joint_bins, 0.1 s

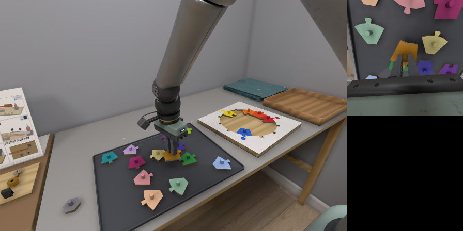R joints -29 31 -14 112 12 38 83, 494 144 70, 1 0 -100, 97 24 1, 11. Torso joints 495. Base. Camera 95 323 437, 79 -39 -47, -47 -88 -7

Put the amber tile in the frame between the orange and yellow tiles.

140 127 130 127 127 129 109 0 128 128 128 128
